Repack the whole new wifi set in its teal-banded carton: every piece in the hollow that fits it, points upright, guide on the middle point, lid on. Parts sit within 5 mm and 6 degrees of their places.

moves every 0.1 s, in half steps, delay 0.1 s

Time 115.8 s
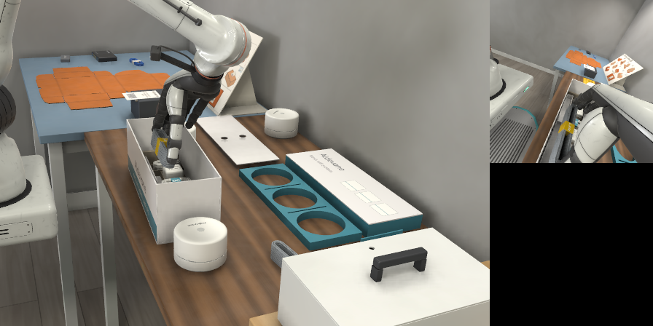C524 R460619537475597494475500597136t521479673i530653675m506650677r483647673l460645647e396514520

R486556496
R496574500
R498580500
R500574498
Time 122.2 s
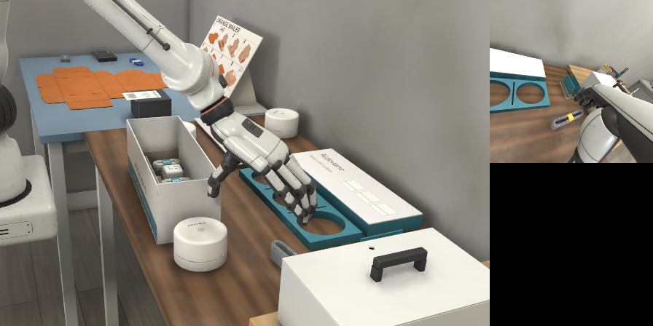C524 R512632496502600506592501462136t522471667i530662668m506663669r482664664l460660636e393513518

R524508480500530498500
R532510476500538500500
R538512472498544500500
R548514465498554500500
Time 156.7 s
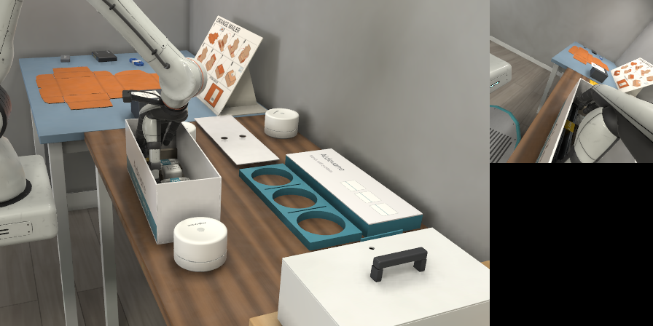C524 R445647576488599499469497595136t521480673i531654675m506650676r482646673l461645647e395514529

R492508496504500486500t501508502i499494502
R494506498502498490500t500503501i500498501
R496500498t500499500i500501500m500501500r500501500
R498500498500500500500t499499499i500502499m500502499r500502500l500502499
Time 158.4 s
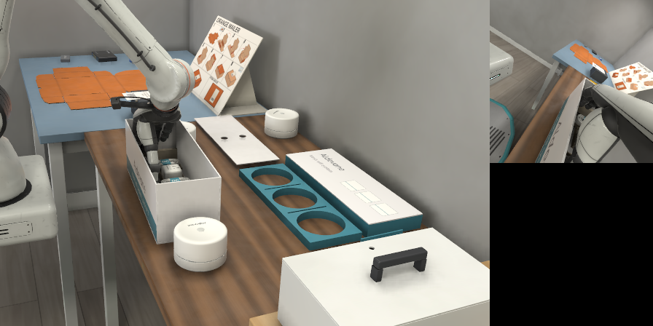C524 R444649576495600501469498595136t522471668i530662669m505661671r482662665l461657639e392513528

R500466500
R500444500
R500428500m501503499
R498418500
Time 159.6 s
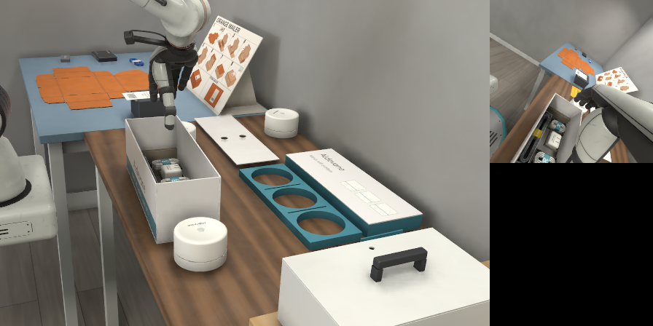C524 R460613578497600501475499597136t522471667i530662669m505662670r482662665l461657639e384512525

R554492505500508496500
R530496502500504496500
R508498500
hold
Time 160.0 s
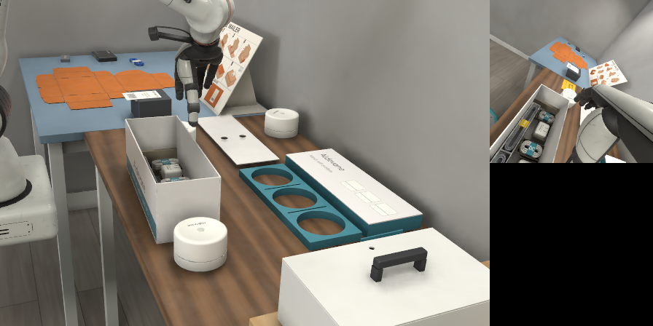C524 R470612579498600500479500598136t522471667i530662669m505662670r482662665l461657639e389513527

hold
hold
hold
Rt500501501i499498502m500490502r500498501
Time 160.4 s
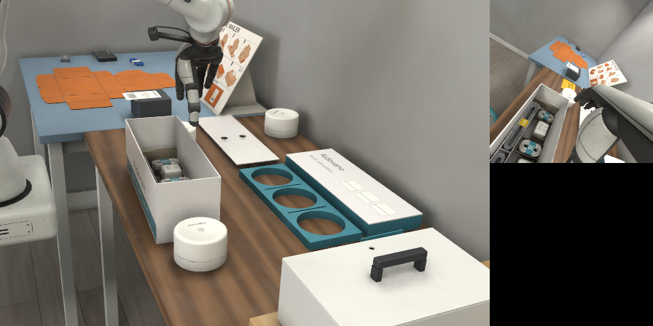C524 R470612579499600500479500598136t522471667i530662669m505662670r482662665l461657639e388512526

Rt500505504i496494505m500454498r499469504l500491505
Rt500510506i494489506m501419473r501417485l503450513
Rt500513506i493488505m503419444r503404445l508408485
Rt500509504i496492503m504452443r503437429l508415445
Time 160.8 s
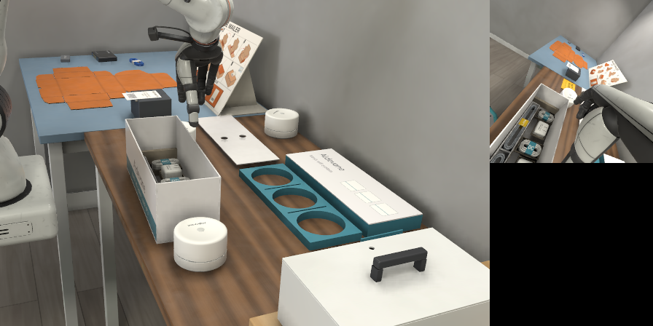C524 R470612579499600500479500598113t521481673i523652675m507578642r483577646l465597651e388512526

Rt500504502m502484466r502480455l504458435
Rm501497487l501495464
Rm500499496r501500497l501501488
Rr501500497l501500497
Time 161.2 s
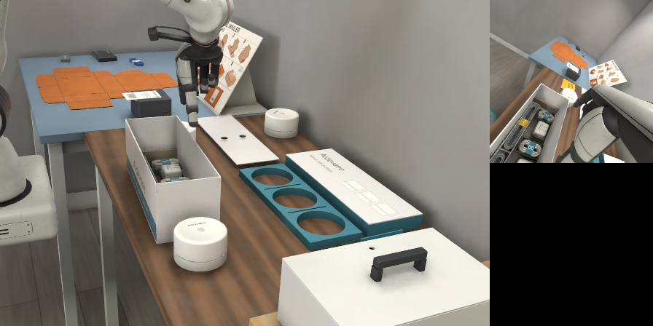C524 R470612579499600500479500598100t521484675i522648676m509562606r486557600l469556588e388512526

Rr500500497
Rt500506502i500492502r500500495l500500498
R504504516500510500500t500511501i500486502r500500496
R514512538500520498500t500515501i500484501
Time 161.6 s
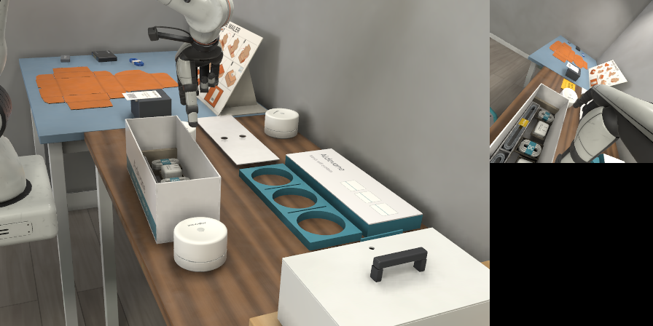C524 R471613580499600500482500598089t521491677i522640678m509562606r486557594l469555585e388512527

R521522560500532498500t500511500i500488500
R527528578502542498500t500510500i500489500
R531532590502548498500t500511500i500488500
R533532594502550496500t500511500i500488500
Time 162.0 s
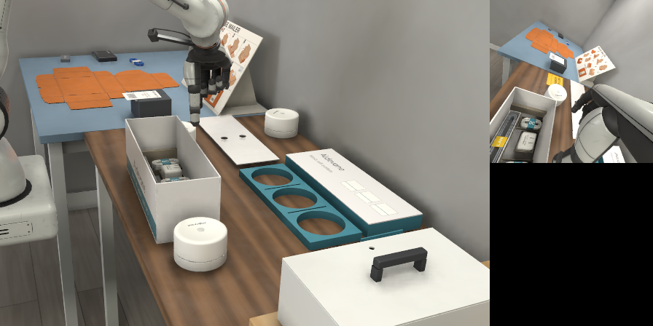C524 R477619596498600499511501599065t522506677i522623678m509562606r486557594l469555585e391513530

R533532592502550496500t500510500i500489500
R531530590504548494500t500510500i500488500
R529528586504546494500t500510500i500488500
R525522576502540494500t500510500i500488500
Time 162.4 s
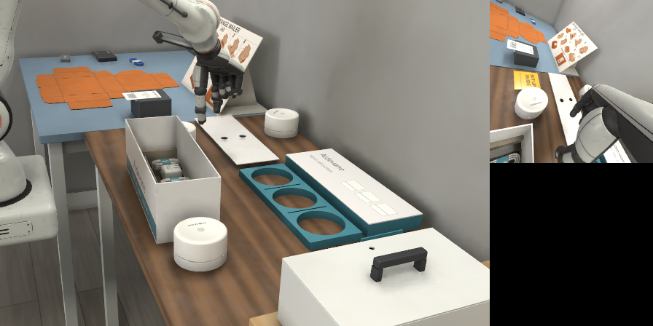C524 R484626616498600499546502589044t522519677i522607678m509562606r486557594l469555585e395516538

R523518566502534494500t500510500i500489500
R519518558504530496500t500510500i500495500
R517516552504528496500t500511500i499496500
R517514550502526496500t500501499i500496499m500500499
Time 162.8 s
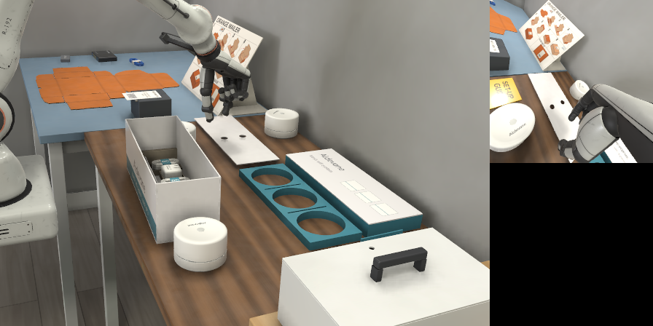C524 R489631629499600500565501576027t522532677i522598678m509562606r486557594l469555585e399519545

R515512546502524496500t500501500i500498500m500501500
R513514544502524496500
R513514546500524496500t500505499i500497499m500500499r500500499l501500499
R515514548500524498500t500502500i499500500m500499500r499500500l501500500
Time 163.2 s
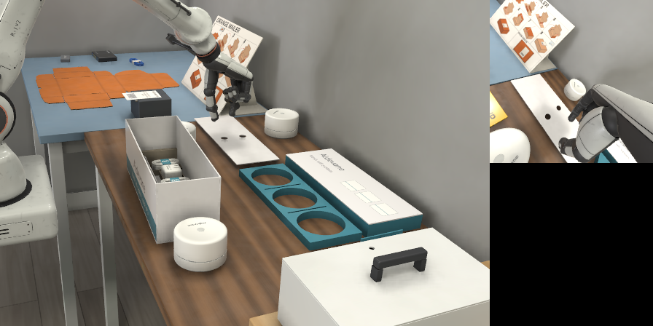C524 R492635639500600500578501563024t522533677i522596678m509562605r486557594l470555584e402523553

R519516554502528498500t500501500i500499500
R523520560502532496500t500504500i500496500m500500499r500500499l500500499
R521518556500530496500t500501500i500501500m500501500r501500500l500500501
R515514544500524496500t499501500i499502500l500500501
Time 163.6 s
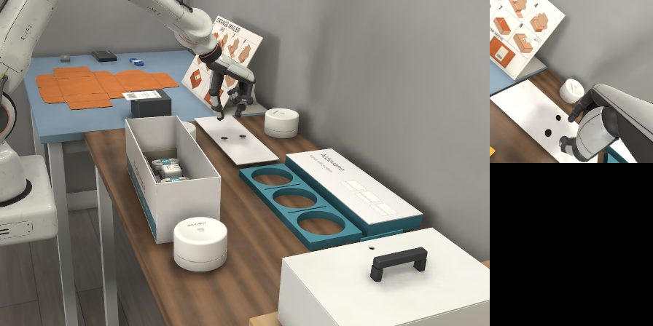C524 R497639652500600500590500544019t522537676i522593678m509562604r486557593l470555584e407530564

R510506526500516498500m500500501r500500501
R506502512500508498500
R504498504
R500498500502502498500
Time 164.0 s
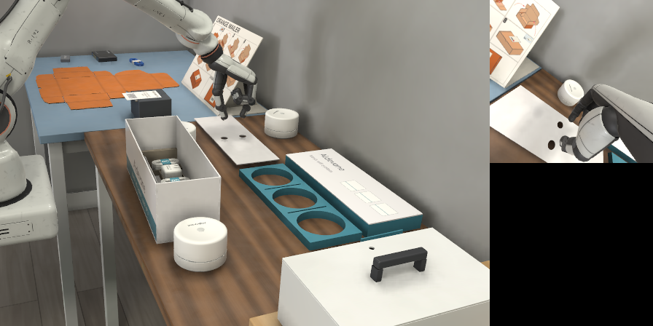C524 R499641656501600499593500537021t521536677i521596678m509562605r486557594l469555585e408533568

hold
R498498498500500500500
hold
R500498498
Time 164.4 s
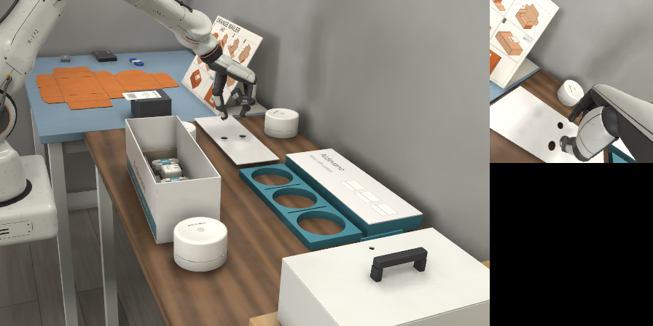C524 R499641656501600499593500537021t521536677i521596678m509562605r486557594l469555585e408533568

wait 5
R498496496
hold
hold
hold
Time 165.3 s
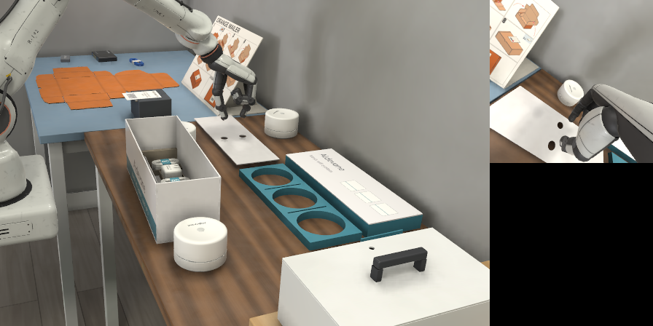C524 R499640656501600500593499537021t521536677i521596678m509562605r486557594l469555585e408533568

R500518498
R500540500
R500554500t501500500
R500554498
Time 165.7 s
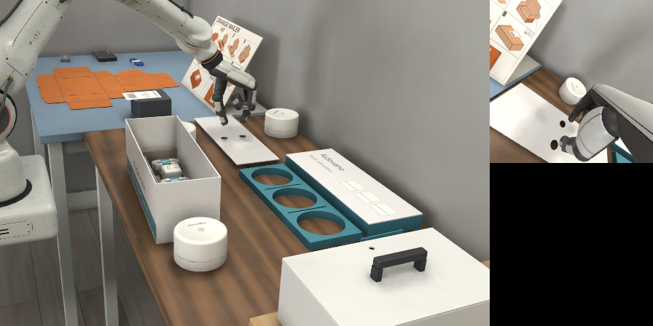C524 R499648656500600499593500537021t521536677i521596678m509562605r486557594l469555585e410536570

R500546498502502498500
R498538496
R498526498
R500520498
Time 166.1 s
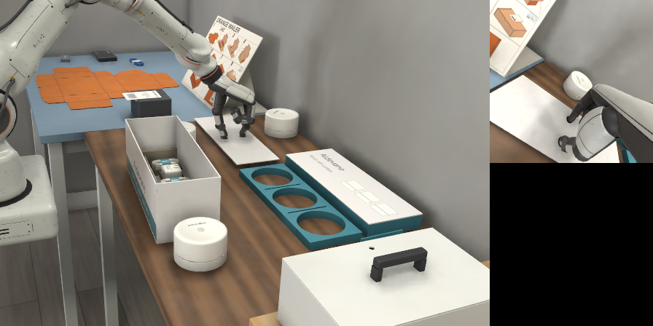C524 R499657656501600500593499536021t522536676i521596678m509562605r486557594l469555585e412539572

R500508498
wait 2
Ri500498500
Rt500502500r500500499l501500499
Rt500506499i501495499m500500496r500501496l501501497
Rm500499495r500500496l501501496
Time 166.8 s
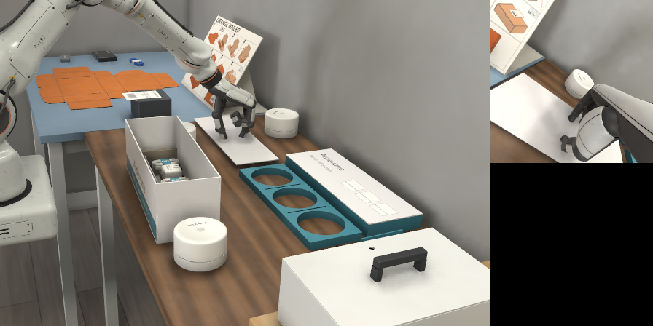C524 R499658656501600500593499536020t522537676i522594678m509562605r486557594l470555584e412540573

Rt500506499i500495499m500500495r500500496l501501496
Rm500500495r500500496l501501496
Rm500500495r500500496
Rm500500496r500501496l500500497
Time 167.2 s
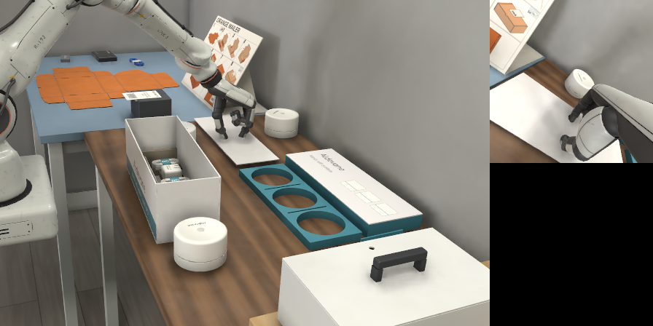C524 R499658656501600500593499536018t522538676i522593678m509562598r486557588l470557579e412540573

Rm500500496r500501496l500500497
R500496498
R498482498m500501497r499501497l500501498
R498464498
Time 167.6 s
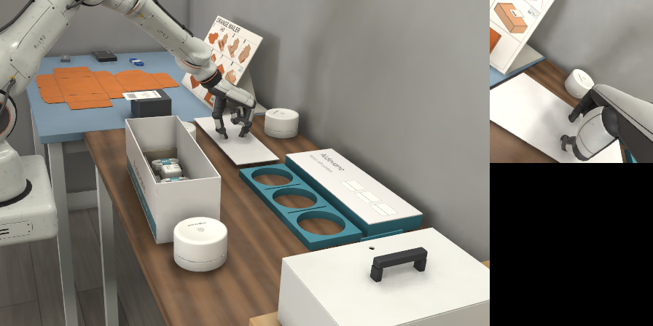C524 R499658656501600500593499536018t521538676i521594678m510562593r486558584l470557576e412539572

R498436498500502500500
R498418494500504500500i501495499m500501499r500502499l500501499
R494402486500512500500
R488400474500522502500
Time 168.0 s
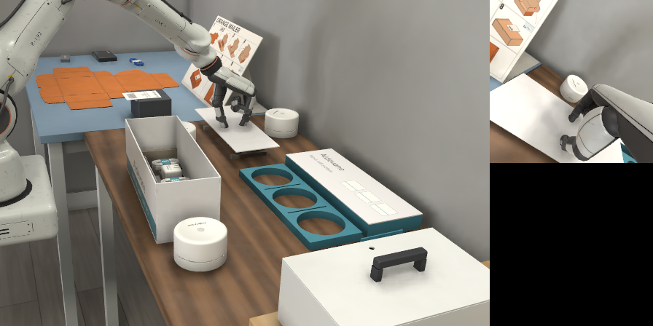C524 R499644655502600500594498533019t521538676i522594678m510563591r486559582l469559574e407533568

R482402464498534502500
R479410456498544502500
R477424452498550502500
R477440446498552502500
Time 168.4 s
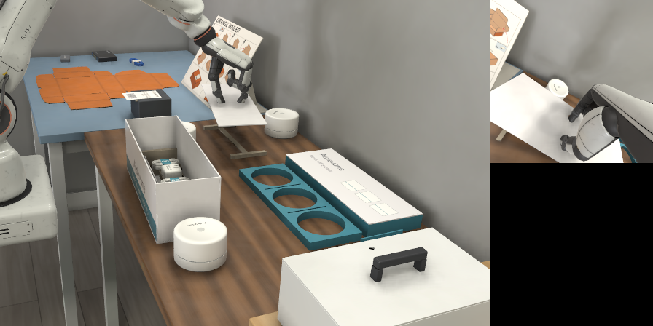C524 R495624648501600501600499506019t521538676i522594678m510563591r486560581l469559574e400526562

R477456446498552502500
R477468446498552502500
R477478446498552502500
R477484446498552502500
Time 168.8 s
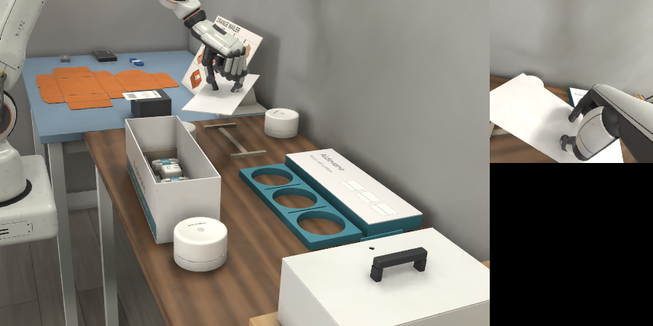C524 R490615636500600502594500467019t521538676i522594678m510563591r486560581l469559574e397524561

R477490446498552504500
R475494446498554504500
R475498444498554502500
R477500446498552502500
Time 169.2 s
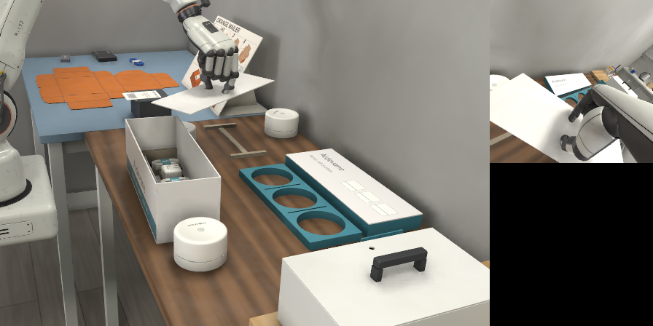C524 R485613625500600502575502433019t521538676i522594678m510563591r486560581l469559574e397524561

R477502444498554502500
R477502444500552502500
R477500444500552502500
R477500444498554502500
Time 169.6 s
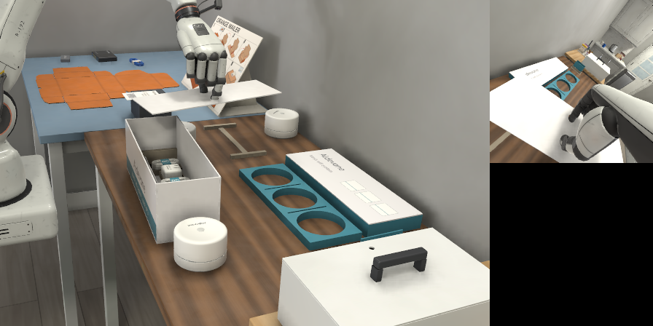C524 R480613614501600504543503410019t521538676i522594678m510563591r486560581l469559574e399524559

R477500446498554502500
R477500444500554502500
R475500442500554502500
R475502442500554502500
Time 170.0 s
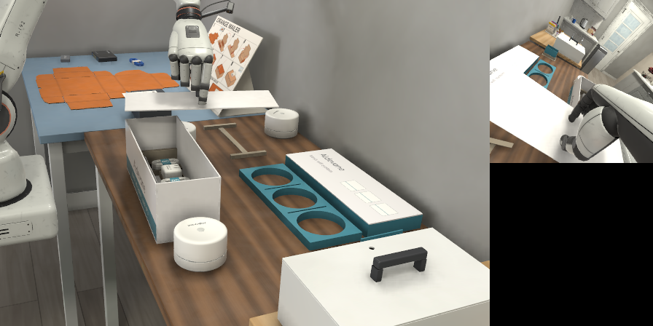C524 R475613603502600504505504400019t521538676i522594678m510563591r486560581l469559574e400524557

R475500444500552502500
R477498444500552502500
R475500444500554500500
R475502444500554500500
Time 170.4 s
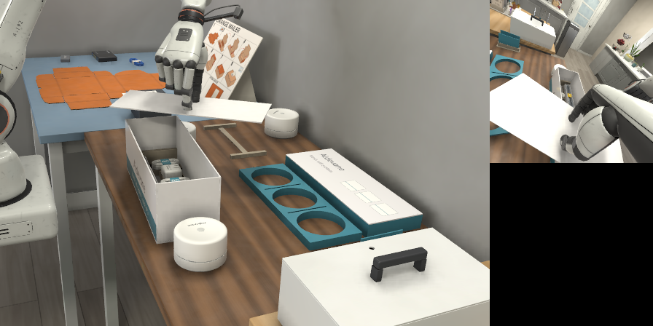C524 R470613591504600504466505406019t521538676i522594678m510563591r486560581l469559574e401522552

R475504444500552502500
R477506444500552502500
R477506446500552500500
R475508446500552500500
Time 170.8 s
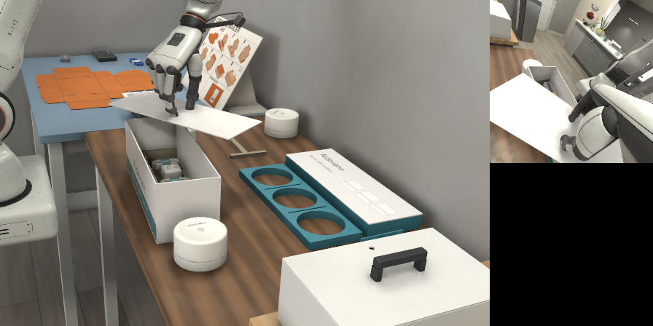C524 R465614580506600503432506427019t521538676i522594678m510563591r486560581l469559574e400519545

R475512446500552500500
R477516448500550500500
R480516458500540502500
R486512470500528502500
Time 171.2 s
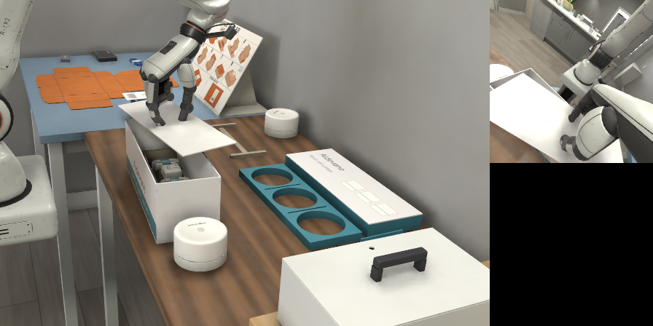C524 R460618569507600500410506458019t521538676i522594678m510563591r486560581l469559574e399517539

R492508482500516500500
R496504490500508500500
hold
R498500496
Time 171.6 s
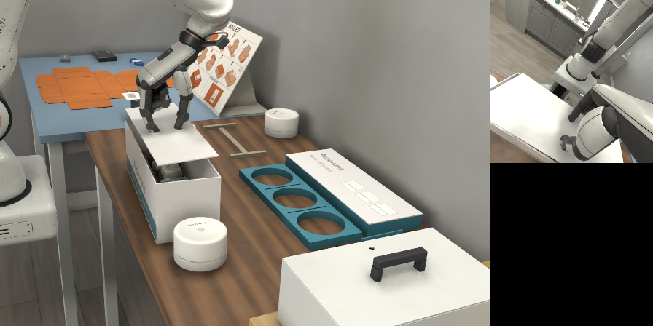C524 R458619566507600499405506468019t521538676i522594678m510563591r486560581l469559574e398516537

R498500498500500500500
R498498498t501505499
hold
hold
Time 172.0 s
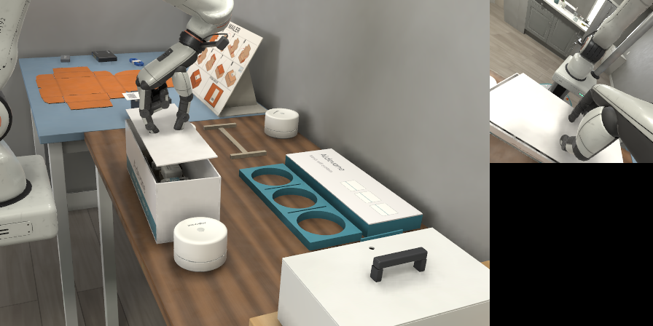C524 R458619565507600499405506468019t522538676i522594678m510563591r486560581l469559574e398516537

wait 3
R500500500
hold
R498500498
hold
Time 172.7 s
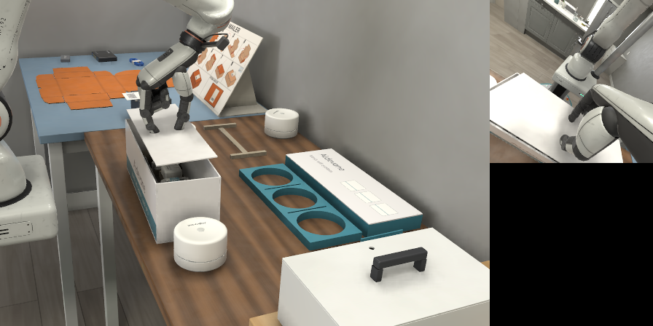C524 R458620566507600499405506468019t522538676i522594678m510563591r486560581l469559574e398517537

hold
R502502488500500498500
R504506480
R504508476502500498500
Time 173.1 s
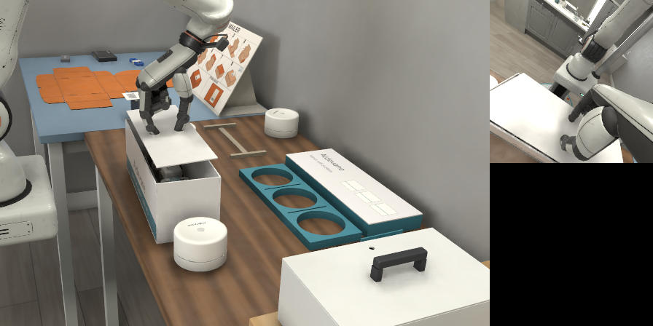C524 R459621563507600499405507468019t522538676i522594678m510563591r486560581l469559574e398516537

R506508476502500496500
R504510480
R502514488
R500510498
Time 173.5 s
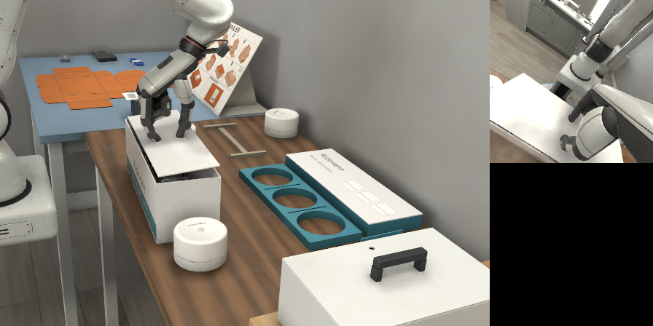C524 R460623560509600500406509468019t522538676i522594678m510563591r486560581l469559574e398516535

R498506504
R496504504502500500500
R496506500
R496506498504500500500
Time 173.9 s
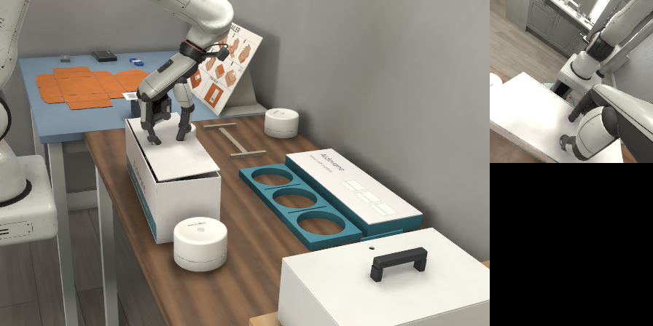C524 R460625560509600501406509468019t522538676i522593678m510563591r486560581l469559574e398516536

R494504496
R494502496502500502500
R496504498500500506500
R500508500496500510500
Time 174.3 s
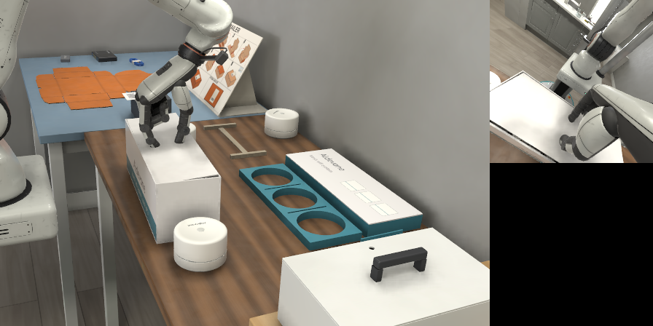C524 R459626560507600502405507468019t522538676i522593678m510563591r486560581l469559574e399516536

R502512500496500510500
R500522500498500506500
R500530498
R498534498500500502500
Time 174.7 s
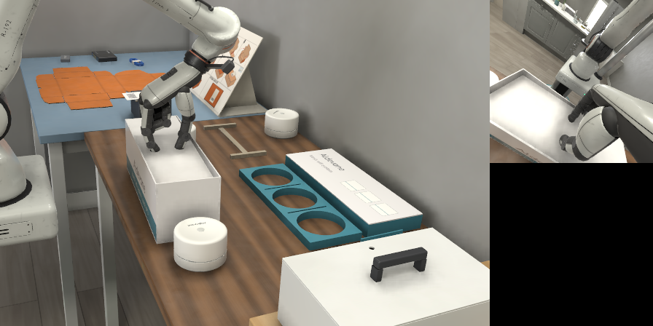C524 R459631560502600500405502468019t522538676i522593678m510563591r486560581l469559574e404519538

R498536498
R498536498
R500536498
R500536498
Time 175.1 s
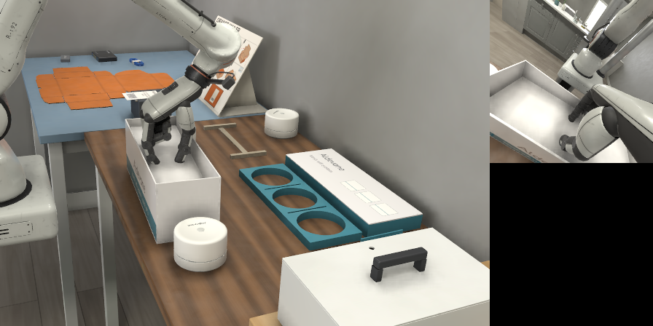C524 R459639560501600500405500468019t522538676i522593678m510563591r486560581l469559574e408521540

R498536498
R498534498
R498532498t500504499i500497499
Rt500502500i500499500
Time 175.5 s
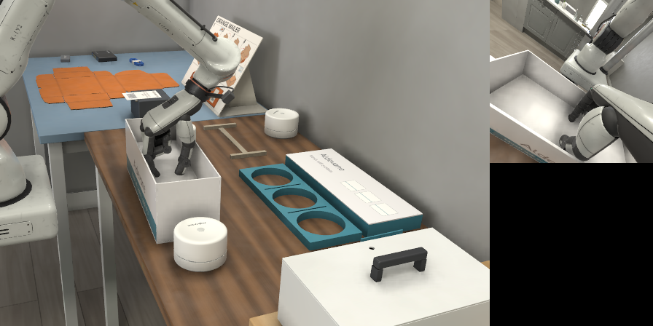C524 R459647560501600500405501468019t522538676i522593678m510563591r486560581l469559574e412523541

Rt500499500i500501500
R500492498i500501500
R498490498i500501500
R500488500
